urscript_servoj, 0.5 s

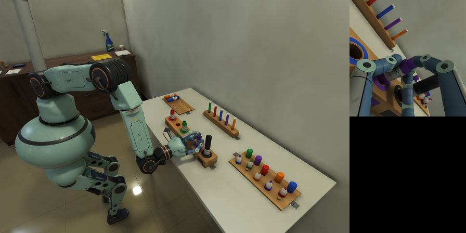R joints 57 65 95 -54 -91 76, 465 -425 93, 100 -1 5, -3 -86 50, 20, tips 0 -19 147, 12 8 145, -17 10 147. Torso joints 252. Base. Camera 103 -866 609, 40 71 -58, 87 -50 -2
servoj([0.9862, 1.1431, 1.6605, -0.9459, -1.5821, 1.3209])
rq_move(219)
set_thumb([0.000, -0.019, 0.147])
set_index([0.012, 0.008, 0.145])
set_middle([-0.017, 0.010, 0.147])
set_torso([0.252])
set_base([0.000, 0.000, 0.0000])

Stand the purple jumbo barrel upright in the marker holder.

servoj([0.9846, 1.1535, 1.6530, -0.9438, -1.5821, 1.3184])
rq_move(221)
set_thumb([0.000, -0.020, 0.147])
set_index([0.013, 0.008, 0.145])
set_middle([-0.018, 0.011, 0.147])
set_base([0.000, 0.000, 0.0001])
